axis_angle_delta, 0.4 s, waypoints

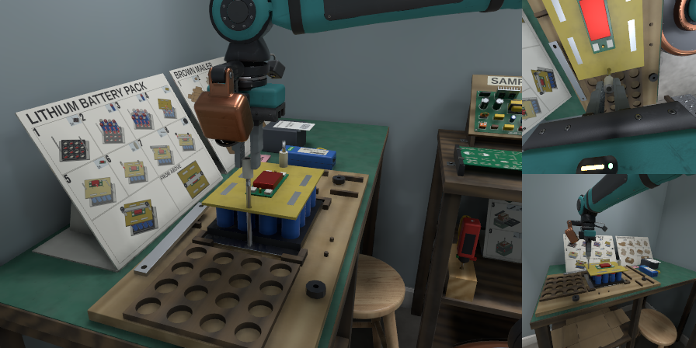R 587 167 987, 0 0 -100, -99 -11 0, 16. Camera 289 711 1217, 42 -83 -38, -90 -45 -1

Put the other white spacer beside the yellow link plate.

position: 0.0 0.0 -0.6; rotation: 0.62 -0.78 -0.06 0.1; gripper: 1.2
